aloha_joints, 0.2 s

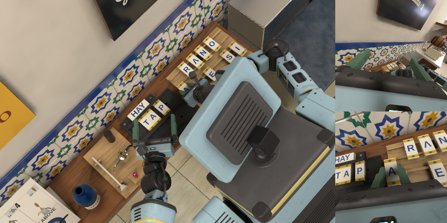R joints 96 28 -78 117 -149 94 80, 554 -86 55, 70 -1 -72, -1 -100 1, 34. L joints 34 128 19 140 0 -7 -38, 429 153 405, 72 -68 -12, -68 -73 10, 110. Torso joints 408. Base. Camera -101 394 1887, 33 -18 -93, -72 -69 -12
[0.601, 2.228, 0.338, 2.436, -0.004, -0.124, -0.665, 1.00, 1.676, 0.493, -1.353, 2.033, -2.607, 1.648, 1.392, 0.31, 0.408, 0.000, 0.000, 0.000]

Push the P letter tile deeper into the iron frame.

[0.600, 2.228, 0.339, 2.436, -0.005, -0.125, -0.665, 1.00, 1.678, 0.418, -1.366, 1.969, -2.647, 1.640, 1.398, 0.22, 0.408, 0.000, 0.000, 0.000]
